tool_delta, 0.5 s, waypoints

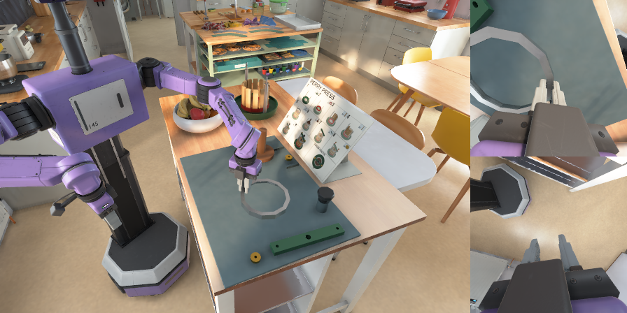R -375 641 488, 5 100 6, 76 0 -65, 38. L 25 659 633, 0 100 0, -89 0 45, 12. Base. Camera 1674, -1 64 77, 100 1 0

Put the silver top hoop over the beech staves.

R500500500 L499500499500500500488 B452499533
